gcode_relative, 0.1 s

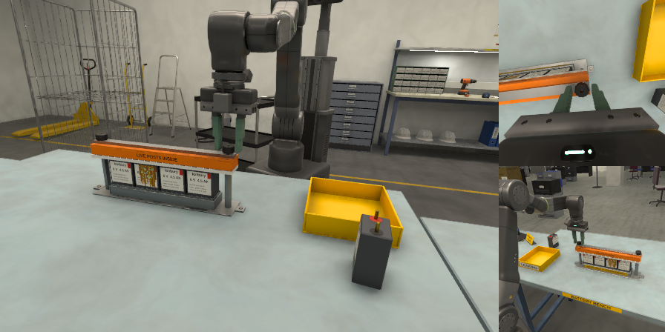R 594 163 156, 0 0 -100, -36 93 0, 37. Base. Camera 1039 566 321, -75 -58 -33, -62 78 3

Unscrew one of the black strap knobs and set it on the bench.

G91 G1 X-0.8 Y-0.4 Z-0.1 A0.0 B0.0 C-11.9 S37.1
